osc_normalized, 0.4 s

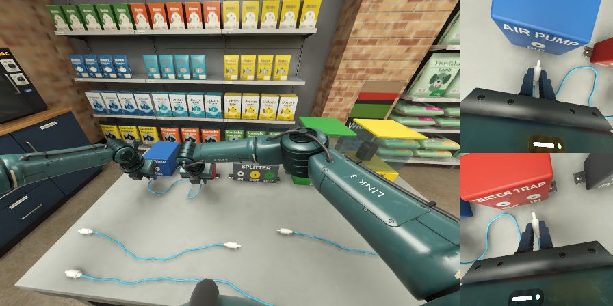R 580 42 51, 41 -9 -91, -21 -98 0, 13. L 630 252 50, 42 -8 -90, -22 -97 -1, 13. Base. Camera 117 -11 495, 82 -11 -56, -13 -99 0

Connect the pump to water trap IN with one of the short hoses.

[0.124, -0.065, 0.005, 0.000, 0.000, 0.000, 0.99, 0.139, 0.018, 0.011, 0.002, 0.014, -0.001, 0.99, 0.000, 0.000, 0.000]
